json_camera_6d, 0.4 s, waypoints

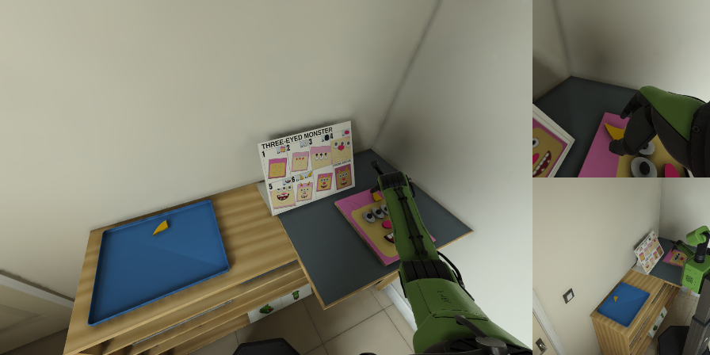R 460 47 819, -10 33 94, 96 -22 18, 31, tips 14 15 125, 15 78 126, 6 44 74, -10 40 66. Base. Head -7 46. Camera 709, 0 -70 -72
{"arm": {"position": [0.460, 0.047, 0.819], "rotation": [-0.269, -0.916, 0.298, 0.958, -0.222, 0.182], "gripper": 0.031, "thumb": [0.014, 0.015, 0.125], "index": [0.015, 0.078, 0.126], "middle": [0.006, 0.044, 0.074], "ring": [-0.010, 0.040, 0.066]}, "base": [0.000, 0.000, 0.000], "head": [-0.116, 0.799]}

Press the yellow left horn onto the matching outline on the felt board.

{"arm": {"position": [0.388, 0.063, 0.773], "rotation": [-0.415, -0.849, 0.328, 0.904, -0.342, 0.257], "gripper": 0.031, "thumb": [0.015, 0.016, 0.124], "index": [0.015, 0.078, 0.126], "middle": [0.006, 0.044, 0.073], "ring": [-0.010, 0.040, 0.065]}, "base": [0.000, 0.000, 0.000], "head": [-0.116, 0.799]}
